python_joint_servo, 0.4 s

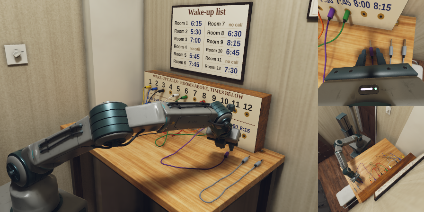R joints 92 56 68 76 -29 45 -36, 528 -508 50, 64 -2 -76, -2 -100 0, 29. Torso joints 305. Camera -378 -719 497, 83 47 -31, 49 -87 2
arm.servo_j([1.603, 0.976, 1.183, 1.323, -0.501, 0.790, -0.624])
arm.gripper.move(0.029)
torso.move(0.305)

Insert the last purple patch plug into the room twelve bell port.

arm.servo_j([1.575, 1.039, 1.164, 1.307, -0.515, 0.773, -0.680])
